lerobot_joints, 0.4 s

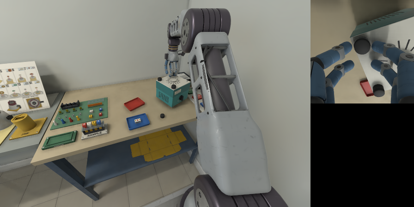R joints 15 47 54 0 78 162, 999 -190 169, 0 0 -100, -100 -5 0, 32, tips 19 -24 146, 18 24 146, -18 23 147, -18 -23 146. Torso joints 319. Base. Head -19 39. Camera 321 162 502, 74 -26 -63, -33 -94 0
{"j1.pos": 15.4, "j2.pos": 47.3, "j3.pos": 54.4, "j4.pos": 0.0, "j5.pos": 78.2, "j6.pos": 161.6, "grip.pos": 25, "thumb_x.pos": 18.6, "thumb_y.pos": -24.0, "thumb_z.pos": 146.4, "index_x.pos": 18.4, "index_y.pos": 23.8, "index_z.pos": 146.4, "middle_x.pos": -18.4, "middle_y.pos": 23.3, "middle_z.pos": 146.5, "ring_x.pos": -18.4, "ring_y.pos": -23.2, "ring_z.pos": 146.2, "t1.pos": 319.1, "forward.pos": 0.0, "left.pos": 0.0, "turn_left.pos": 0.0, "pan.pos": -19.1, "tilt.pos": 38.8}

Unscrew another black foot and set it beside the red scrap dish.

{"j1.pos": 15.4, "j2.pos": 47.6, "j3.pos": 53.8, "j4.pos": 0.0, "j5.pos": 78.4, "j6.pos": 168.9, "grip.pos": 25, "thumb_x.pos": 18.6, "thumb_y.pos": -24.4, "thumb_z.pos": 146.4, "index_x.pos": 18.4, "index_y.pos": 24.4, "index_z.pos": 146.4, "middle_x.pos": -18.4, "middle_y.pos": 23.4, "middle_z.pos": 146.3, "ring_x.pos": -18.4, "ring_y.pos": -23.3, "ring_z.pos": 146.3, "t1.pos": 319.1, "forward.pos": 0.0, "left.pos": 0.0, "turn_left.pos": 0.0, "pan.pos": -19.2, "tilt.pos": 38.8}
